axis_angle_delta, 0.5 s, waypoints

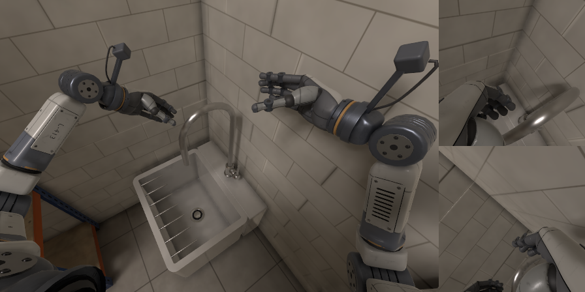R 441 -1 972, 4 99 -16, 99 -6 -11, 96, tips 15 -12 123, 21 106 124, 4 106 125, -13 107 122, -28 104 102. L 487 236 821, 7 -75 -66, -85 -39 36, 64, tips 15 -7 124, 21 -86 125, 4 -87 125, -12 -88 122, -28 -89 109. Camera 114 16 1193, 62 13 -78, 21 -98 0

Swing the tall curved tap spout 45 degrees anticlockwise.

right position: 0.0 0.0 0.0
left position: 1.0 -0.9 -1.3; rotation: 0.26 -0.54 0.80 0.2; gripper: 5.5; thumb: 0.0 -0.5 0.0; index: 0.0 0.5 0.0; middle: 0.0 0.5 0.0; ring: 0.0 0.5 0.0; little: 0.0 0.9 0.0
